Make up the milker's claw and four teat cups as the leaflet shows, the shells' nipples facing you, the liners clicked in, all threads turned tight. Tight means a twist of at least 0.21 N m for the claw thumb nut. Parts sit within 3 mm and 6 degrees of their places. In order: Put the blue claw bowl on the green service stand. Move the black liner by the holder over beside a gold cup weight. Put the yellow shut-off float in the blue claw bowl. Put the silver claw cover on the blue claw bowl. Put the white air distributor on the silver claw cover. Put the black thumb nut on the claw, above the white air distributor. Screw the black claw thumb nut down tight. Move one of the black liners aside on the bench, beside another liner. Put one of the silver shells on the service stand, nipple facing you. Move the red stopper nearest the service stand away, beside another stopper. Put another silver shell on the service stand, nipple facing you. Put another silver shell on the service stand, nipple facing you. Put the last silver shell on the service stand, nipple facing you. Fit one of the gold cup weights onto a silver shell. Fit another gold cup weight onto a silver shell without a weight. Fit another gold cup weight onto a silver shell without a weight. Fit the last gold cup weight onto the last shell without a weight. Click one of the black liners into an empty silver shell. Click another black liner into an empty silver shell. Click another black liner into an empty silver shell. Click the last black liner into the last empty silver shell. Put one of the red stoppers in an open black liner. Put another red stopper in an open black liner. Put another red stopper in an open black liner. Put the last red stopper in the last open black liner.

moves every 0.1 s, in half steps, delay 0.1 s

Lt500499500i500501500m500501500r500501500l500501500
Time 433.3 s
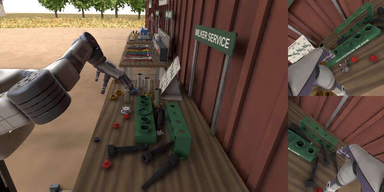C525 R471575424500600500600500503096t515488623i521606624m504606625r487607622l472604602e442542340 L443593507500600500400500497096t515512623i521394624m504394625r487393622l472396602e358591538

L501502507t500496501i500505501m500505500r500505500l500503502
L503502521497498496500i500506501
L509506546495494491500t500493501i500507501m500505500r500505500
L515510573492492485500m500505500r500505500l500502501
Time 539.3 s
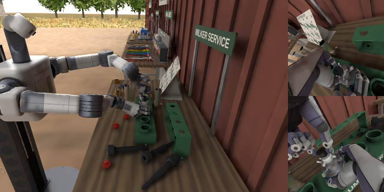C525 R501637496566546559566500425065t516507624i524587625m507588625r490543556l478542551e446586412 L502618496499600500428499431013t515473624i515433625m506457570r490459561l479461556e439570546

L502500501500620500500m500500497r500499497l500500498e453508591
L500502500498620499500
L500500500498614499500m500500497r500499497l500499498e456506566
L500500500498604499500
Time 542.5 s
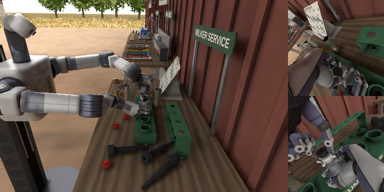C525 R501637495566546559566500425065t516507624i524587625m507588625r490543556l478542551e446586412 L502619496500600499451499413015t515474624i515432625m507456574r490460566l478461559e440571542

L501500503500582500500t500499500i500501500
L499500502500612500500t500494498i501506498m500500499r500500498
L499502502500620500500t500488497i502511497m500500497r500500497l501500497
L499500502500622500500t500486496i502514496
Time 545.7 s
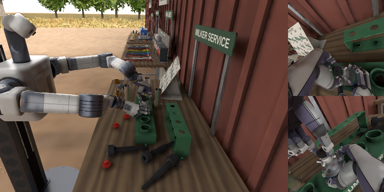C525 R501637496566546559566500425065t516507624i524587625m507588625r490543556l478542551e446586412 L502619496500600499422499438019t515477624i515429625m506457574r490460565l479461559e436575554

L501498498502434501500t500496500i500505500
L500498500t500501500i500505500e508478473
Li500505500
Lt501496499i501504499
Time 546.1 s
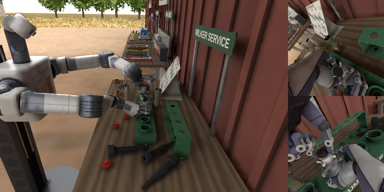C525 R501637496566546559566500425065t516507624i524587625m508588625r490543556l478542551e446586412 L502618496500600499452500412016t515476624i515433626m506457574r490460566l479461559e440571541

Lt501488498i501508498m500500497r500499498l500499498
Lt502483496i502512496r500500497l501500497
Lt501485496i501513496m500500497l501500497
L500500500499532502500t501485497i501514496m500500497r500500497l501500497
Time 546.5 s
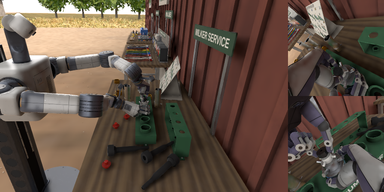C525 R501637496566546559566500425065t516507624i524587625m507588625r490543556l478542551e446586412 L502619496500600499452499412013t515474624i516434625m506457572r490460564l479461557e440570541

L500500500499578502500m500500497r500500497
L499500502500608500500t501487497m500500497l500500498e461492592
L499500502500618500500t500490497i502511497m500500497r500499497l500500498
L500500500500620500500t499489497i502512497m500500497l500499498
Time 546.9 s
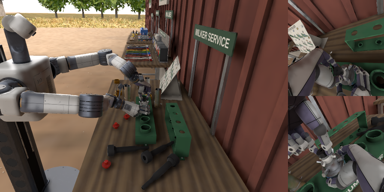C525 R501637496566546559566500425065t516507624i524587625m507588625r490543556l478542551e446586412 L502619496499600500413499450012t517473624i515434625m506457568r490460560l479461555e436569552

L502500501498622499500t498487496i502514496m500500497r500499497l500499498e455516578
L500500500498612499500m500500497r500499498l500499498e461510561
L499500502498602499500m500499498r500499498e473504538
L502500501498594499500i502515496m500499498r500499499l500499499
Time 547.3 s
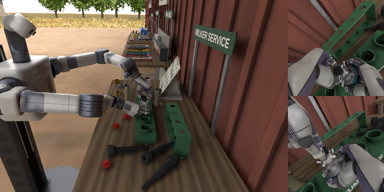C525 R501637496566547559566500425065t516507624i524587625m507588625r490543556l478542551e446586412 L501619496499600501404499528012t516473624i515434625m506457564r490459557l478459552e428571567

L502500501498592499500m500499499r500499499l500499499
L502500501497592501500
L502500501497594501500
L502498501499600502500t498487497r499499499e534548450
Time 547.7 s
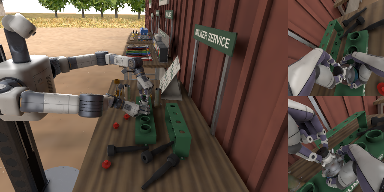C525 R501637496566546559566500425065t516507624i524587625m507588625r490543556l478542551e446586412 L502619496500600501440499580013t516473624i515434626m506455563r490458556l478458551e426575569

L502500501499606502500
L502502501499612502500
L500500500500604500500t498492498i502510497
L500502500499566502500t499498499i500503499
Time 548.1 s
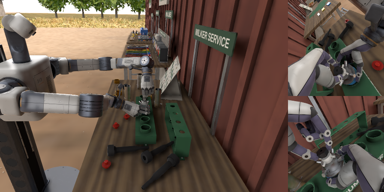C525 R501637496566546559566500425065t516507624i524587625m507588625r490543556l478542551e446586412 L502619496501600501510499600012t516472624i515434626m506455563r489457556l478458551e434582556

L500502500499510502500t500502500i500499500
L502502501502448501500t500504500i500496500
L499502502502406501500t500506500i500493500m500500501r500501501l500500501e455504592
Rt500531496m498484498 L499500502500390500500t499506500i500494500m500501505r501501504l501501504
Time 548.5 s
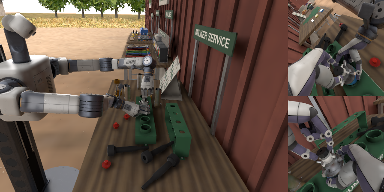C525 R501637496566546559566500425065t516507624i524587625m508588625r490543556l478542551e446586412 L502619496501600502505498600017t516475624i515431626m506455563r489457556l478458551e436582552

L498500499498392499500t499503500i500497500m500500506l500501503
L499500497498398499500m500500506r500501506l501502505
L501500498498402499500m500500506l500500503
L501500498498404499500i500501500m500501505r500500504l500500503
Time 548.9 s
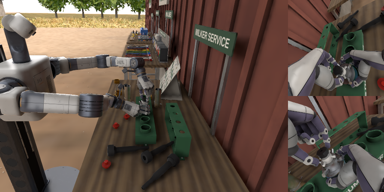C525 R501637496566546559566500425065t516507624i524587625m506588625r490543556l478542551e446586412 L502619496500600502437498577023t515480624i515426626m506456570r490459561l478460556e427580568

L501500498498402499500r500500502l500500502
L501500498498398499500r500500502
L503500499500390500500r500500502
L503500499500384500500r500500502l501500501
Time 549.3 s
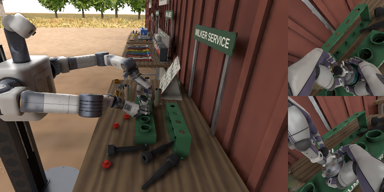C525 R501637496566546559566500425065t516507624i524587625m506588625r490543556l478542551e446586412 L501619496499600500402499519023t515479624i515427626m506457574r490459564l478460558e427576568

L503500499500380500500r500501501
L502502501500380500500t500496500i500506500l501501501e549492408
L502502501501378503500e547490398
L500500500501386503500t500496500i500506500e537466402
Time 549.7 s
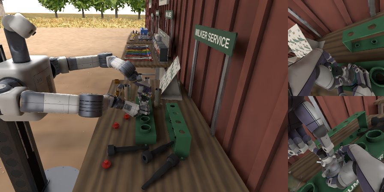C525 R501637496566546559566500425065t516507624i524587625m506588625r490543556l478542551e446586412 L502619496500600499419499441019t515478624i515430626m506457574r490460566l479461559e435575555

L498500499502426501500t500496500i501506500e523466431
L499498502502476501500t500496500i501506500e504470478
L500498500501540503500t500496500i500502499
L500500500499588502500t500499500i500505499
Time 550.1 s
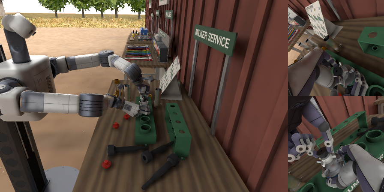C525 R501637496566546559566500425065t516507624i524587625m506587625r490543556l478542551e446585412 L502619496500600499448499415014t515474624i515434626m506457574r490460566l479461559e440569542

L500500500500614500500t500493498i501510497m500500499r500499498l500500499
L499500502500620500500t500488497i502516496m500500497r500500497l500500497
L500500500500620500500t500486496i503516495l501500497
L500500500498620499500i503517495m500500497r500500497
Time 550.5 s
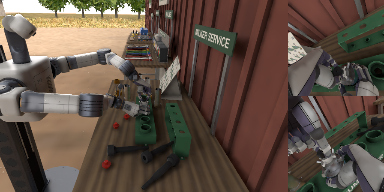C525 R501637496566546559566500425065t516507624i524587625m506587625r490543556l478542551e446585412 L502619496499600501403499475012t516473624i515435626m507457572r490460564l479461557e433570558

L499500502498612499500t499486496m500500497r500500497l501499497e462520557
L499500502498604499500m500500497
L500500500498596499500t499487497m500500497r500500497l500500498
L502500501497594501500m500500497r500500497l500500498
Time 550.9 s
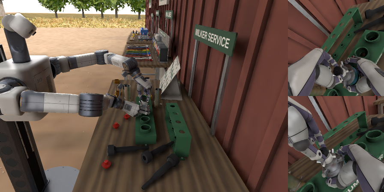C525 R501637496566546559566500425065t516507624i524587625m506587625r490543556l478542551e446585412 L502619496499600501413499549012t516473624i516435626m507457568r490460561l479460554e426573569

L501498503499594502500
L501498503500598500500m500500497r500499498l500499498
Rt499531495i499485500m500485498 L502500501498602499500e536534446
L502500501497608501500
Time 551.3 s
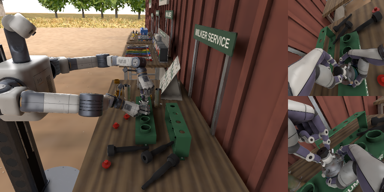C525 R501636496566546559566500425065t516507624i524587625m506587625r490543556l478542551e446585412 L502619496500600502461498592012t516473624i516435626m507457565r491460558l479460552e428579566

L501500503499616502500i502516495m500499499
L502500501499590502500t500494498i501508498
L500502500499548502500t500501500i500499500m500500501
L499502502499486502500t500502500i500498500m500501501
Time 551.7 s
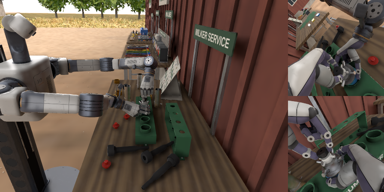C525 R501637496566546559566500425065t516507624i524587626m507588625r490543556l478542551e446585412 L502619496501600501526499597013t517473624i515435626m507456564r491459557l479460552e437582550

L501502503500428500500t499504500i500496500e465506574
L501502503500396500500t499507500i500492500m500500503r500500502l500501502
L499500502499390502500t499505500i500493499m500500506l500501503
L499500497497394501500t499502500m500500506r499500505
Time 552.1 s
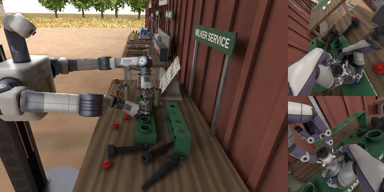C525 R501637496566546559566500425065t516507624i524587626m507588625r490543556l478542551e446585412 L502619497500600502478498598021t516478624i515428626m507457566r491459558l479460553e432582559

L499500497498400499500i500500499m500500506l500501505
L499500497498404499500i500501500
L500500500500402500500m499500503r500500502
L501502498500402500500r500500502l501500502
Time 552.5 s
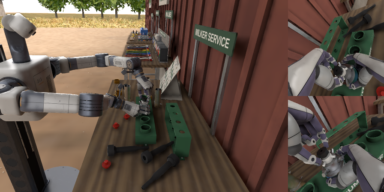C525 R501637496566546559566500425065t516507624i524587626m507588626r490543556l478542551e446585412 L502619496499600501420499560023t515479624i515426625m507457573r490459563l478461558e426579569

L503500499500396500500r500500502
L503500499500388500500r500500502
L502500501500382500500
L502500501500380500500e546486420
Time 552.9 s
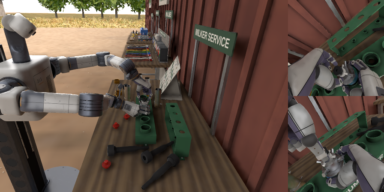C525 R501637496566546559566500425065t516507624i524587626m507588626r490543556l478542551e446585412 L502619496499600500400499491023t515479624i516426625m506457574r490460565l479461559e429576565

L502500501500378500500t500495500i500504500
L503500499502378501500e544488397
L501502498502400501500e533476410
L500500500502444501500t500496500i499504500
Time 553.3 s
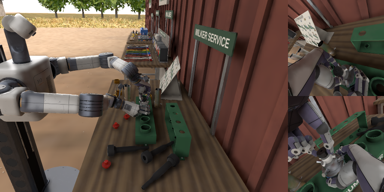C525 R501637496567546559566500425065t516507624i525587626m507588625r490543556l478542551e446585412 L502619496500600499439499421017t515475624i516429625m506457574r490460566l479461559e438574548

L499496502501480503500t500501500i499504500e504480482
Li500504500
Li500505500
Li500503500
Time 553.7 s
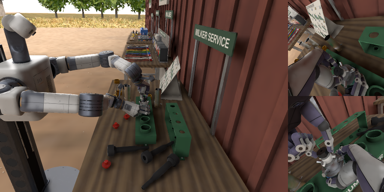C525 R501637496566546559566500425065t516507624i524587626m507588626r490543556l478542551e446585412 L502619496500600499452499412016t515476624i515432625m506457574r490460566l479461559e440570541

L500502500500500500500t500494499i500505499
Lt501489498i502510497m500500497r500500497l500499498
L501502498500506500500t501485497i502514496l501500497
L503500499500542500500m501500497r500500497l501500497
L502500501500586500500t501486497i502514496m501500497r500500497l501500497
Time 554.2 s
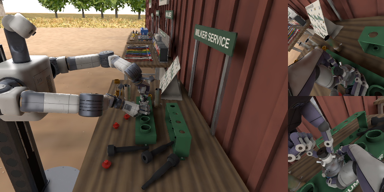C525 R501637496566546559566500425065t516507624i524587626m507588626r490543556l478542551e446585412 L502619496499600500449499414013t515474624i516434625m506457571r490460563l479461557e440570541

L499500502500612500500i502514496m500500497e460494596
L499500502500618500500m500500497r500500497l500500498
L500502500500620500500m500500497r500499497l500500498
L500502500498620499500e454514576
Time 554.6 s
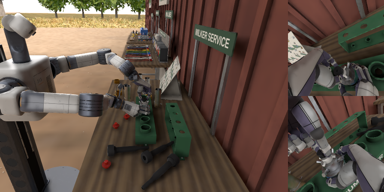C525 R501637496566546559566500425065t516507624i524587626m507588626r490543556l478542551e446585412 L502619496499600501404499473012t517473624i515434625m507457568r490460560l479461554e434569557

L500500500498612499500t499487496m500500497r500499497l500499498e463508556
L502500501498600499500
L502500501497594501500
L502500501497592501500t498488497m500499498r500499499l500499499
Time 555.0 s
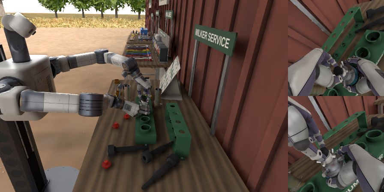C525 R501637496566546559566500425065t516507624i524587626m507588626r490543556l478542551e446585412 L502619496499600501411499546012t517473624i515434625m507457565r490459557l479460552e426572569

L502500501498592499500
L502500501500594500500
L502500501499598502500e533546449
L502500501499602502500
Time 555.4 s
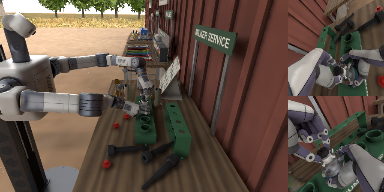C525 R501637496566546559566500425065t516507624i524587626m507588626r490543556l478542551e446585412 L502619496500600502458499591013t517473624i515434625m507456563r490458556l478459551e428578567

L500502500499610502500
L500500500499600502500t498492498i501509498l500499500
L500502500499560502500t500499500i500502500l500499500
L500502500501504503500t500502500i500498500l500501500
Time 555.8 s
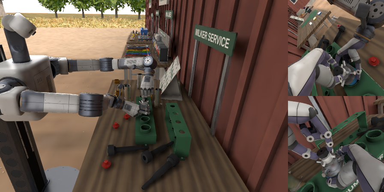C525 R501637496566546559566500425065t516507624i524587626m507588626r490543556l478542551e446585412 L502619496501600500525500597013t517473624i515434625m507456563r490458556l478459551e437582551

L499502502502444501500t500504500i500496500l500501500e472504560
L499502502502404501500t499505500i500495500m500500502r500501501l500501501
L499502502500390500500t499505500i500495500m500501506r500503503l501501504
L498500499498392499500t499503500m500500506r500501506l501501503
